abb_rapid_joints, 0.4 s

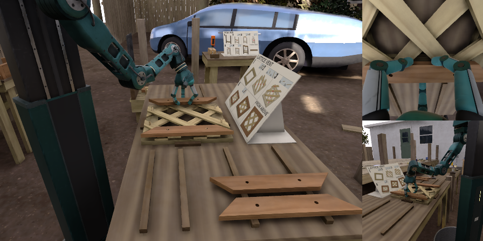R joints -93 34 75 -38 -101 -105, 112 493 904, -4 2 -100, -99 -15 4, 59, tips 0 -32 148, 27 15 150, -44 26 153. Torso joints 715. Base. Camera 723 -365 1321, -53 72 -45, 81 59 -1
MoveAbsJ [-93.3,33.9,75.1,-38.1,-100.6,-105.1], vmax, fine, tool0;
g_MoveTo 59.1;
Set_thumb [0.0,-31.5,148.0];
Set_index [26.6,15.4,149.9];
Set_middle [-44.4,25.6,152.6];
Set_torso [715.0];
Set_base [0.0,0.0,0.0];

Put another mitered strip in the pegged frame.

MoveAbsJ [-93.3,33.7,74.2,-38.0,-99.7,-104.4], vmax, fine, tool0;
g_MoveTo 87.1;
Set_thumb [0.0,-53.6,153.1];
Set_index [46.4,26.4,152.4];
Set_middle [-45.4,25.6,152.7];
Set_base [0.2,0.0,0.0];
